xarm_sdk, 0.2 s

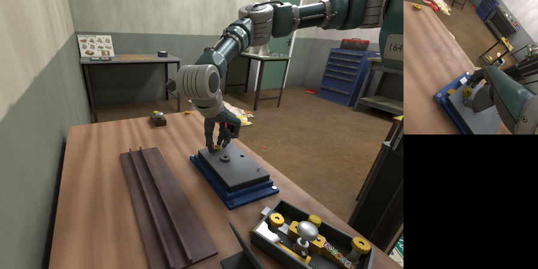R 521 -68 62, 0 1 -100, -78 -63 0, 31, tips 15 23 124, 24 69 125, 6 70 125, -10 40 66, -21 39 60. Base. Camera 667 450 361, -17 -88 -45, -98 17 4
arm.set_servo_cartesian([520.7, -67.5, 61.9, -179.8, 0.4, -51.2])
arm.set_gripper_position(278)
arm.move_thumb(15.3, 23.3, 124.2)
arm.move_index(24.2, 69.5, 125.2)
arm.move_middle(5.9, 70.0, 125.1)
arm.move_ring(-9.8, 40.0, 66.2)
arm.move_little(-21.5, 38.6, 59.6)
base.move(0.0, 0.0, 0.0)

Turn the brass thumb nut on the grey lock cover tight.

arm.set_servo_cartesian([521.2, -68.1, 61.4, -179.9, 0.2, -50.2])
arm.set_gripper_position(276)
arm.move_thumb(15.4, 23.3, 124.2)
arm.move_index(24.1, 70.3, 125.2)
arm.move_middle(5.9, 70.1, 125.1)
arm.move_ring(-9.9, 39.9, 66.2)
arm.move_little(-21.3, 38.6, 59.6)
base.move(0.1, 0.0, 0.0)
